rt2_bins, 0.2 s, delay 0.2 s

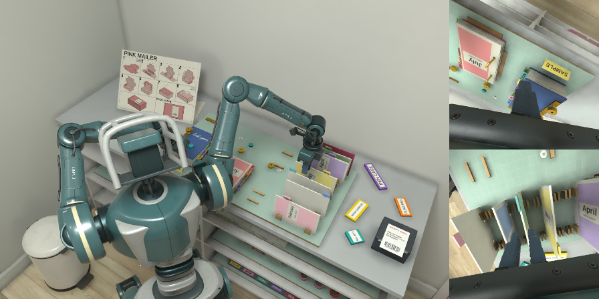R 12 -586 183, 0 1 -100, 47 -88 -1, 16. L 332 -222 147, 9 -41 -91, 76 62 -20, 0. Base. Camera -722 157 1233, 64 -34 -69, -47 -88 1

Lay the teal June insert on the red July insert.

0 122 125 111 126 127 128 218 128 128 128 128 128 128 255 128 128 128
